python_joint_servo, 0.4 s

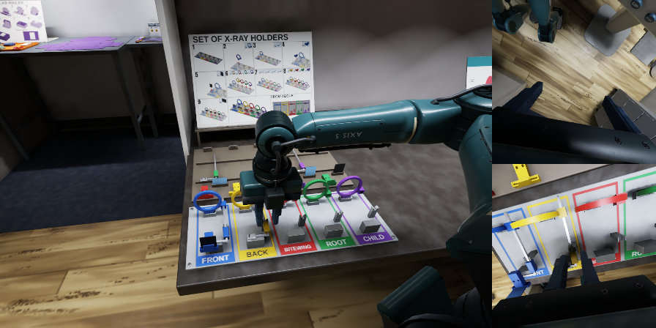R joints 95 62 -101 122 -92 83 81, 377 -245 62, 0 1 -100, -35 -94 0, 24. L joints 24 112 -4 125 120 -96 31, 285 379 242, 0 0 -100, 0 100 0, 110. Torso joints 277. Base. Head -29 37. Camera 105 -42 464, 70 -39 -60, -48 -87 0
right.servo_j([1.650, 1.087, -1.755, 2.138, -1.598, 1.450, 1.410])
right.gripper.move(0.024)
left.servo_j([0.427, 1.963, -0.064, 2.179, 2.087, -1.667, 0.538])
left.gripper.move(0.110)
torso.move(0.277)
base.move(0.000, 0.000, 0.000)
head.move(-0.506, 0.647)

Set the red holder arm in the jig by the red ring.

right.servo_j([1.747, 1.095, -1.723, 1.898, -1.489, 1.546, 1.157])
right.gripper.move(0.026)
left.servo_j([0.419, 1.969, -0.047, 2.170, 2.098, -1.674, 0.535])
torso.move(0.272)
head.move(-0.504, 0.647)
